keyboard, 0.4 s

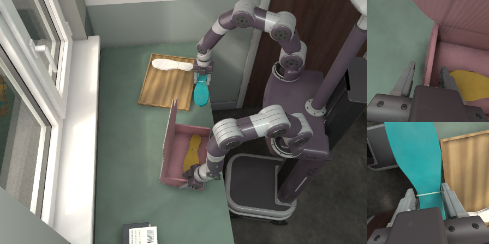R 102 1400 1106, -1 99 -14, -99 1 14, 55. L 10 1473 586, -53 84 9, 14 -1 99, 50. Base. Camera 1541, 0 85 52, 100 0 0

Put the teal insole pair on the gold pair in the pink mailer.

R> a6 s34 x10 L> a3 r55 s3 e5 j1 z30
